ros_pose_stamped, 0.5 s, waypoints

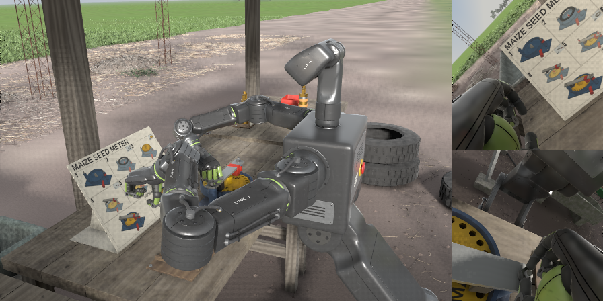R 427 -107 100, -9 3 -100, -95 30 9, 5, tips 18 32 106, 18 60 107, 6 43 71, -10 40 63, -21 39 56. L 454 251 201, 26 1 -96, -96 9 -26, 15, tips 17 -26 106, 17 -69 108, 6 -43 74, -10 -40 66, -22 -39 60. Base. Camera -180 1049 714, 40 -85 -35, -91 -42 -2
right_pose: {position: {x: 0.4274, y: -0.1071, z: 0.0999}, orientation: {x: 0.592, y: -0.805, z: -0.038, w: 0.025}}
right_gripper: {position: 0.0050}
right_thumb: {thumb_x: 0.0180, thumb_y: 0.0316, thumb_z: 0.1059}
right_index: {index_x: 0.0182, index_y: 0.0598, index_z: 0.1071}
right_middle: {middle_x: 0.0065, middle_y: 0.0433, middle_z: 0.0710}
right_ring: {ring_x: -0.0096, ring_y: 0.0400, ring_z: 0.0628}
right_little: {little_x: -0.0208, little_y: 0.0389, little_z: 0.0563}
left_pose: {position: {x: 0.4538, y: 0.2511, z: 0.2015}, orientation: {x: -0.668, y: 0.733, z: -0.084, w: 0.103}}
left_gripper: {position: 0.0153}
left_thumb: {thumb_x: 0.0175, thumb_y: -0.0258, thumb_z: 0.1064}
left_index: {index_x: 0.0171, index_y: -0.0687, index_z: 0.1081}
left_middle: {middle_x: 0.0063, middle_y: -0.0434, middle_z: 0.0742}
left_ring: {ring_x: -0.0100, ring_y: -0.0400, ring_z: 0.0661}
left_little: {little_x: -0.0216, little_y: -0.0386, little_z: 0.0598}
base: {forward: 0.0000, left: 0.0000, turn_left: 0.000}

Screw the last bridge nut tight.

right_pose: {position: {x: 0.4292, y: -0.1072, z: 0.0995}, orientation: {x: 0.336, y: -0.941, z: -0.041, w: 0.015}}
right_gripper: {position: 0.0000}
right_thumb: {thumb_x: 0.0183, thumb_y: 0.0413, thumb_z: 0.1017}
right_index: {index_x: 0.0204, index_y: 0.0506, index_z: 0.1030}
right_middle: {middle_x: 0.0065, middle_y: 0.0434, middle_z: 0.0650}
right_ring: {ring_x: -0.0100, ring_y: 0.0406, ring_z: 0.0578}
right_little: {little_x: -0.0206, little_y: 0.0398, little_z: 0.0521}
left_pose: {position: {x: 0.4538, y: 0.2508, z: 0.2015}, orientation: {x: -0.668, y: 0.733, z: -0.084, w: 0.103}}
left_thumb: {thumb_x: 0.0174, thumb_y: -0.0257, thumb_z: 0.1064}
left_index: {index_x: 0.0171, index_y: -0.0687, index_z: 0.1080}
left_middle: {middle_x: 0.0063, middle_y: -0.0431, middle_z: 0.0740}
left_ring: {ring_x: -0.0101, ring_y: -0.0407, ring_z: 0.0651}
left_little: {little_x: -0.0212, little_y: -0.0390, little_z: 0.0594}
